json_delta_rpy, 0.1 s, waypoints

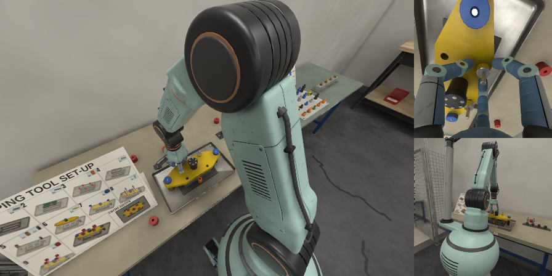R 384 77 100, 1 0 -100, 98 -21 1, 34, tips 0 -25 146, 22 12 146, -22 12 146. Base. Camera 35 166 694, 53 -37 -77, -57 -82 0

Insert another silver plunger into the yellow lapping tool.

{"arm": {"position": {"x": 8.4, "y": -5.6, "z": 38.2}, "rotation": {"roll": -0.5, "pitch": 0.0, "yaw": -0.3}, "grip": 0.27, "thumb": {"thumb_x": 0.0, "thumb_y": -2.0, "thumb_z": 0.0}, "index": {"index_x": 1.9, "index_y": 1.0, "index_z": 0.0}, "middle": {"middle_x": -2.1, "middle_y": 1.0, "middle_z": 0.0}}, "base": {"forward": 0.3, "left": 0.3, "turn_left": 0.0}}
